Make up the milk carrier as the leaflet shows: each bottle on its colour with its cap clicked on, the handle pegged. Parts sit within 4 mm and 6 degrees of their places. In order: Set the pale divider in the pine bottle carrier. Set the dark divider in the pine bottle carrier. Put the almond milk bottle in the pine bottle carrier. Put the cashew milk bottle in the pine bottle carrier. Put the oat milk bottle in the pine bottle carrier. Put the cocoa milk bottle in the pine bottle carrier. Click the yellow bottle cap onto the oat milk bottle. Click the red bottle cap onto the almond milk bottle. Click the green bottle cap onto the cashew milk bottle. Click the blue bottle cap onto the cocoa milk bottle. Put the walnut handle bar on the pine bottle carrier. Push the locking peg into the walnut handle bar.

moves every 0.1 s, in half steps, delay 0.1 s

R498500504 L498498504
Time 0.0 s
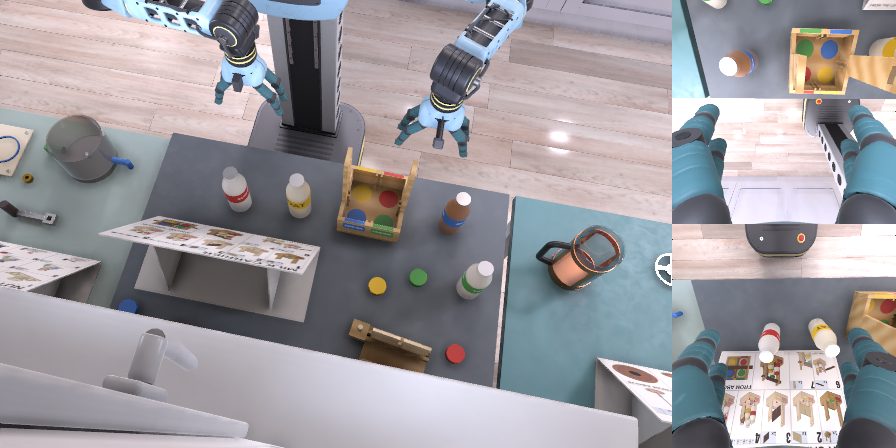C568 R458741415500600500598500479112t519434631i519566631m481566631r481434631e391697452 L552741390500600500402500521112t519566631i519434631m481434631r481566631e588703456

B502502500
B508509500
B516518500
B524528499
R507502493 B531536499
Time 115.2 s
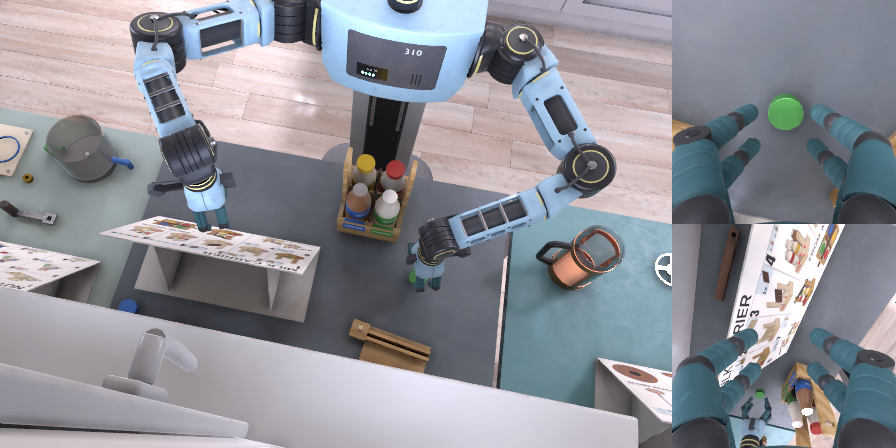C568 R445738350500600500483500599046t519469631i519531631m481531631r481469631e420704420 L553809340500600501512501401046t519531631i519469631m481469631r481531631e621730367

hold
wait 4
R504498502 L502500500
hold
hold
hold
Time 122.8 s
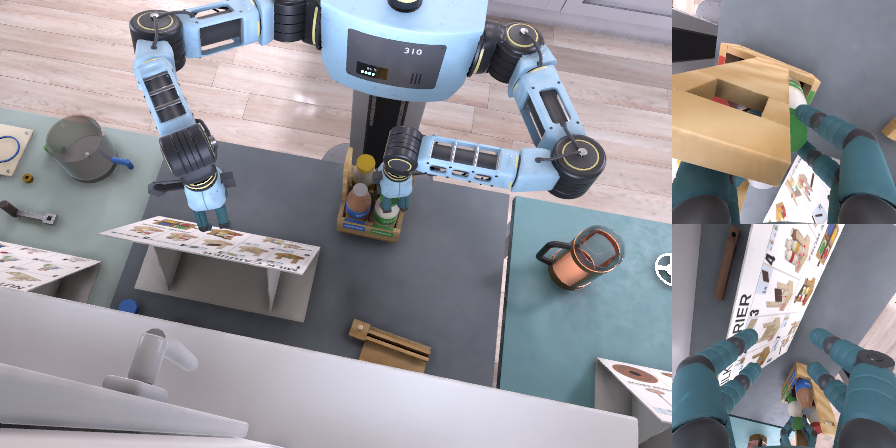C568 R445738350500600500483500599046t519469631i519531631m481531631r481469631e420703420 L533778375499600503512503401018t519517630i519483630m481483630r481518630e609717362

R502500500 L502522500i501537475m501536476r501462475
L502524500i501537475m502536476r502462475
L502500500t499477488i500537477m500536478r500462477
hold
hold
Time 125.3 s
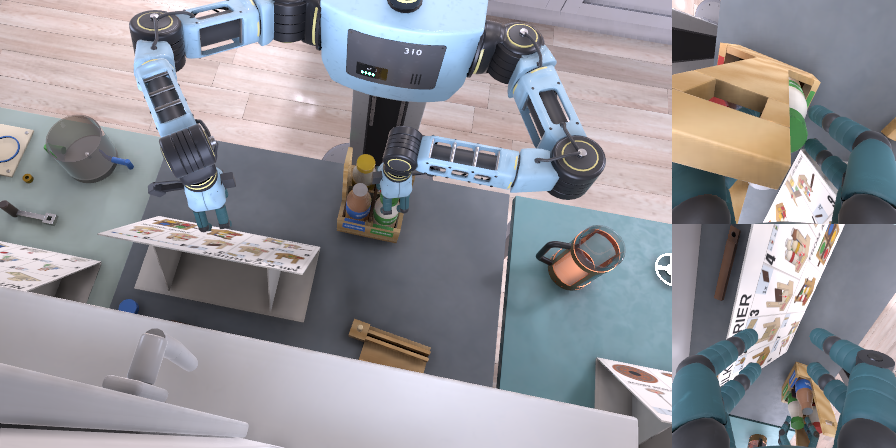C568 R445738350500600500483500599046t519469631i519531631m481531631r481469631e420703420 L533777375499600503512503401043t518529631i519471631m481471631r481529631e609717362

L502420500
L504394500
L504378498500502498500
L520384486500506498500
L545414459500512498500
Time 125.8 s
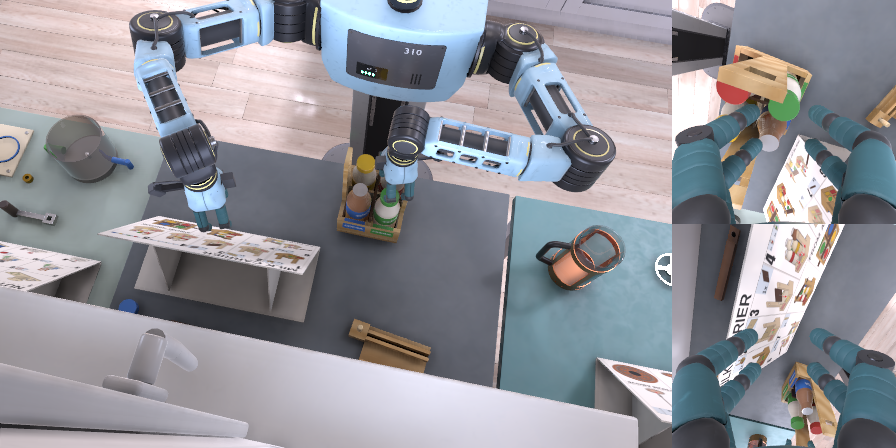C568 R445738350500600500483500599046t519469631i519531631m481531631r481469631e420703420 L534756375500600502511502401043t518529631i519471631m481471631r481529631e610708363

L572450434500520500500
L591482414498524500500
L599502409498526500500
L600512407496526498500
L597514409496526498500
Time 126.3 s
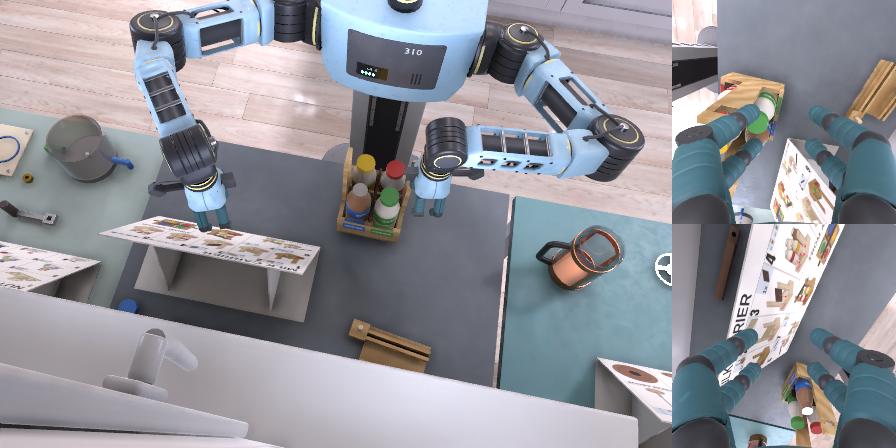C568 R445738350500600500483500599046t519469631i519531631m481531631r481469631e420703420 L549751360499600502497502400043t518529631i519471631m481471631r481529631e622709368

L593516412496526498500
L584516421496524498500e547510530
L572514434496520498500e535506524
L559510447496516500500
L543508463498512500500
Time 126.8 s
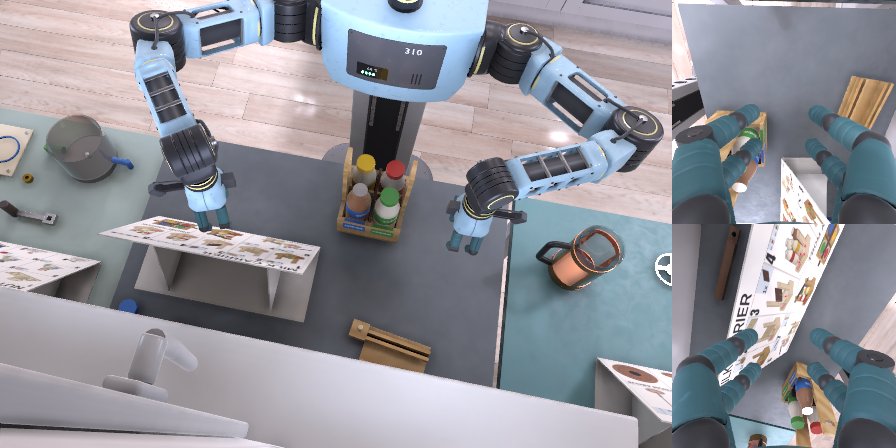C568 R445738350500600500483500599046t519469631i519531631m481531631r481469631e420703420 L567754342500600500479500402043t518529631i519471631m481471631r481529631e635713375

L527506475
hold
L506500497
hold
hold
hold
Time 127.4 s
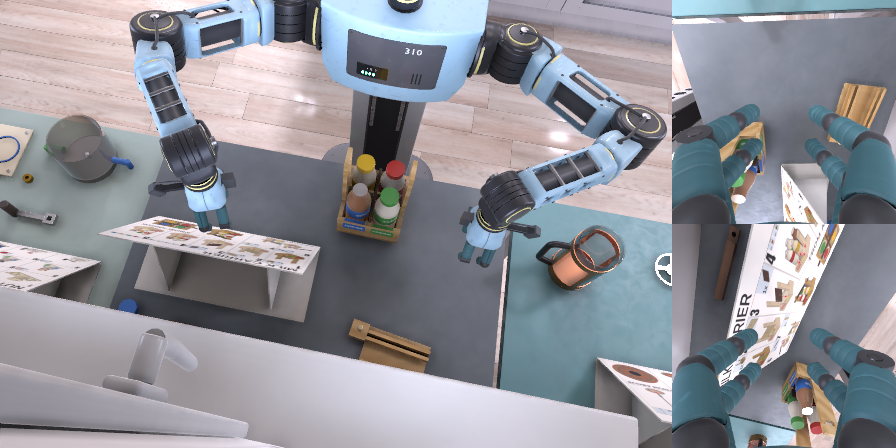C568 R445738350500600500483500599046t519469631i519531631m481531631r481469631e420703420 L571755338500600500476500403043t518529631i519471631m481471631r481529631e636714376

B501498500
B504491500
B510479500
B515467500
B520456500
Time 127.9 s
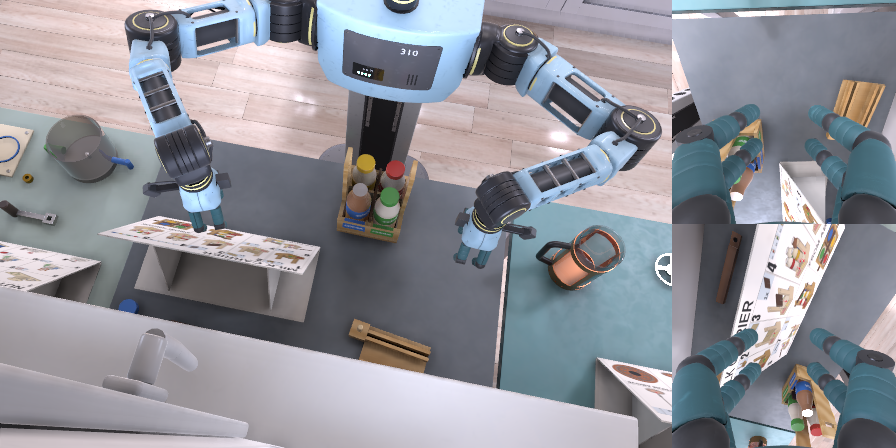C568 R439737348499600500483500599046t519469631i519531631m481531631r481469631e412703418 L564755337499600500476500403043t518529631i519471631m481471631r481529631e628714374

B523448499
B526442499
B528439499
B529438500
B527440500
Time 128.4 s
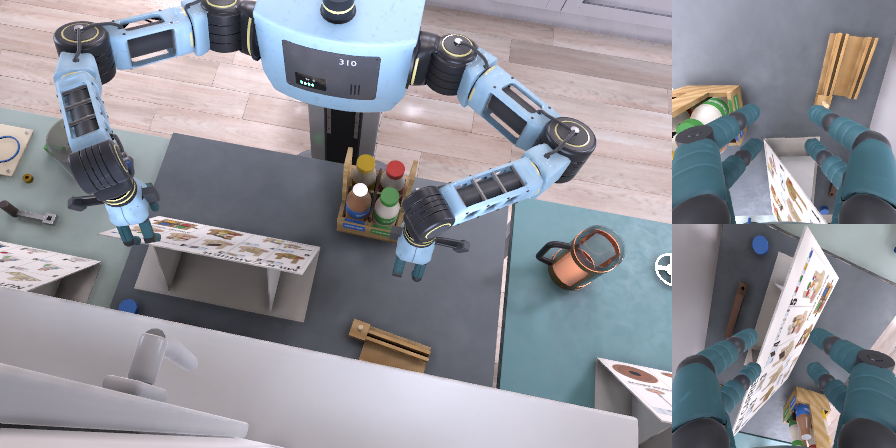C568 R406738342500600500483500599046t519469631i519531631m481531631r481469631e381703412 L531755330500600500476500403043t518529631i519471631m481471631r481529631e597714367

B525444500
B522451499
B519460499
B513471500
B508483500
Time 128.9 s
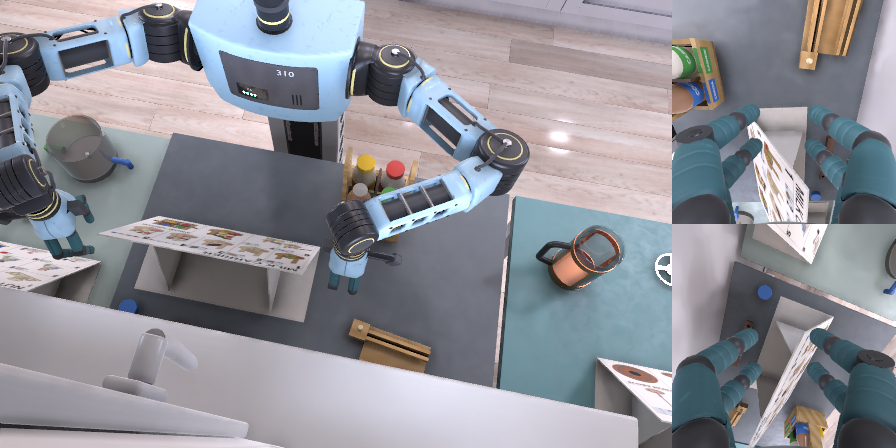C568 R381738337500600500483500599046t519469631i519531631m481531631r481469631e359703408 L506754325501600500475500403043t518529631i519471631m481471631r481529631e575714363

hold
hold
hold
hold
hold
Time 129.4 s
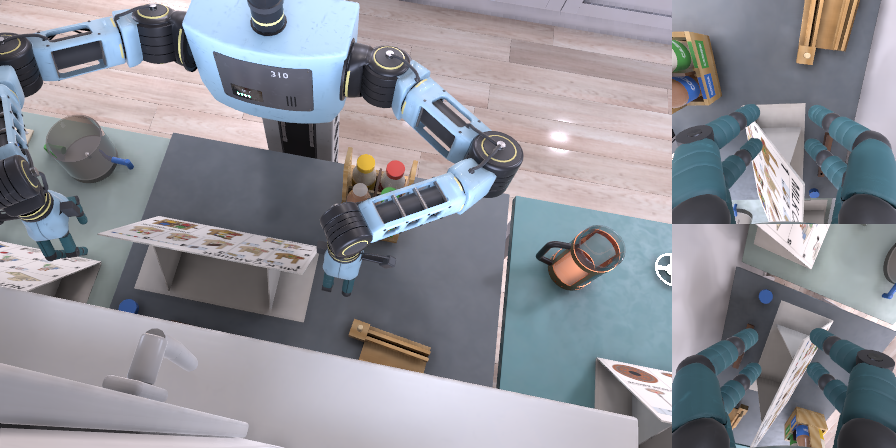C568 R379738337500600500483500599046t519469631i519531631m481531631r481469631e354703406 L505755325500600500475500403043t518529631i519471631m481471631r481529631e570714362

hold
hold
hold
hold
hold
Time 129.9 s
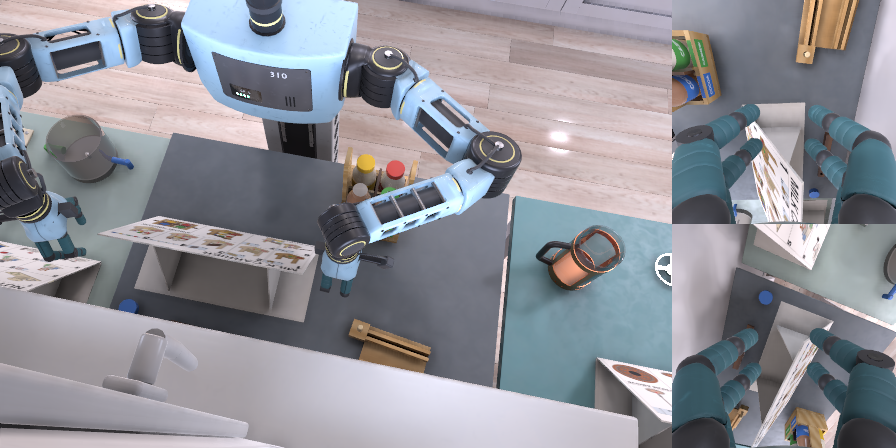C568 R379738336500600500483500599046t519469631i519531631m481531631r481469631e354703406 L505755324500600500475500403043t518529631i519471631m481471631r481529631e570714362

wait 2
R500508502e502508496 L500508502e498508498
R502522502e502524498 L502522502e498524498
R502540502e502542498 L502540502e498542498
R502548502e502552496 L500548502e498552498
R500544502e502548496 L500546502e498548498
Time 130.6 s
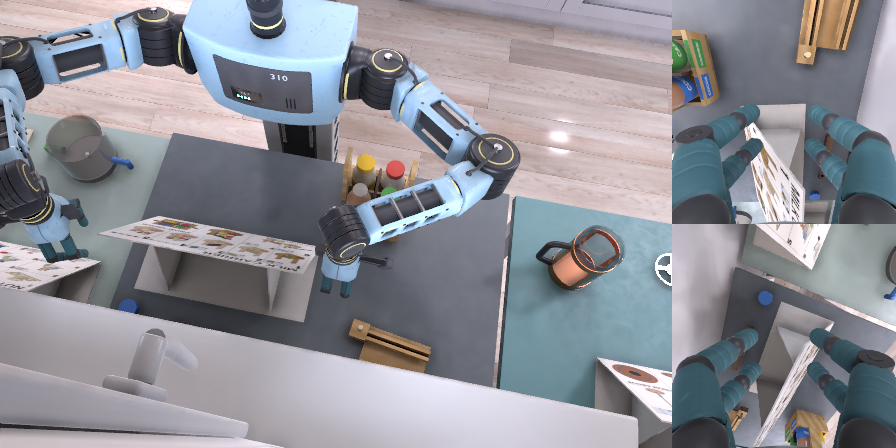C568 R379741336500600500483500599046t519469631i519531631m481531631r481469631e354706406 L505758324500600500475500403043t518529631i519471631m481471631r481529631e570717362

R500530502e500532498 L500530502e496532500
hold
hold
hold
hold
